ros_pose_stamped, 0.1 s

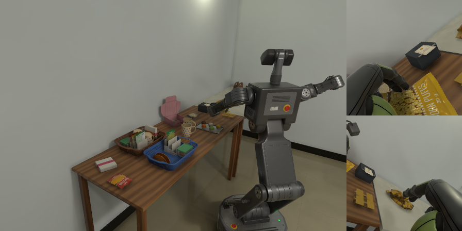R 467 -288 232, 51 25 -82, 74 35 57, 96, tips 15 -10 124, 24 103 125, 7 103 126, -10 41 66, -21 39 60. L 627 56 146, 39 -3 -92, -85 -40 -34, 59, tips 15 -10 124, 24 -83 125, 7 -85 126, -10 -40 63, -21 -39 57. Base. Camera -1232 872 830, 92 -17 -36, -17 -98 2
right_pose: {position: {x: 0.4675, y: -0.2885, z: 0.2325}, orientation: {x: 0.511, y: 0.806, z: 0.253, w: 0.159}}
right_gripper: {position: 0.0960}
right_thumb: {thumb_x: 0.0151, thumb_y: -0.0098, thumb_z: 0.1236}
right_index: {index_x: 0.0238, index_y: 0.1028, index_z: 0.1253}
right_middle: {middle_x: 0.0068, middle_y: 0.1032, middle_z: 0.1256}
right_ring: {ring_x: -0.0097, ring_y: 0.0406, ring_z: 0.0660}
right_little: {little_x: -0.0209, little_y: 0.0394, little_z: 0.0596}
left_pose: {position: {x: 0.6270, y: 0.0558, z: 0.1461}, orientation: {x: -0.819, y: 0.539, z: -0.173, w: 0.096}}
left_gripper: {position: 0.0587}
left_thumb: {thumb_x: 0.0148, thumb_y: -0.0105, thumb_z: 0.1242}
left_index: {index_x: 0.0238, index_y: -0.0834, index_z: 0.1254}
left_middle: {middle_x: 0.0066, middle_y: -0.0849, middle_z: 0.1255}
left_ring: {ring_x: -0.0098, ring_y: -0.0405, ring_z: 0.0633}
left_little: {little_x: -0.0215, little_y: -0.0395, little_z: 0.0572}
base: {forward: 0.0000, left: 0.0000, turn_left: 0.000}

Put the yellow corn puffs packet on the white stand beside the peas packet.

right_pose: {position: {x: 0.4674, y: -0.2881, z: 0.2326}, orientation: {x: 0.511, y: 0.806, z: 0.252, w: 0.159}}
right_thumb: {thumb_x: 0.0151, thumb_y: -0.0099, thumb_z: 0.1235}
right_index: {index_x: 0.0239, index_y: 0.1030, index_z: 0.1254}
right_middle: {middle_x: 0.0067, middle_y: 0.1031, middle_z: 0.1254}
right_ring: {ring_x: -0.0098, ring_y: 0.0406, ring_z: 0.0654}
right_little: {little_x: -0.0215, little_y: 0.0395, little_z: 0.0590}
left_pose: {position: {x: 0.6046, y: 0.0364, z: 0.1667}, orientation: {x: -0.758, y: 0.615, z: -0.134, w: 0.171}}
left_gripper: {position: 0.0568}
left_thumb: {thumb_x: 0.0149, thumb_y: -0.0118, thumb_z: 0.1242}
left_index: {index_x: 0.0238, index_y: -0.0832, index_z: 0.1254}
left_middle: {middle_x: 0.0066, middle_y: -0.0847, middle_z: 0.1254}
left_ring: {ring_x: -0.0098, ring_y: -0.0405, ring_z: 0.0641}
left_little: {little_x: -0.0214, little_y: -0.0390, little_z: 0.0578}
base: {forward: 0.0000, left: -0.0001, turn_left: 0.000}
